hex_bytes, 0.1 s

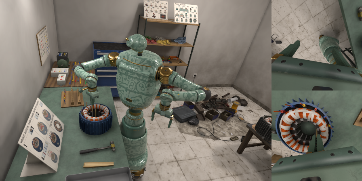R -254 785 1122, 0 100 1, -69 0 72, 3. L 251 732 900, 0 100 1, -87 -1 49, 110. Base. Camera 1772, 6 49 87, 99 -11 0

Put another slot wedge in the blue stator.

80080782A800800800FFF800800800800800800000800800800
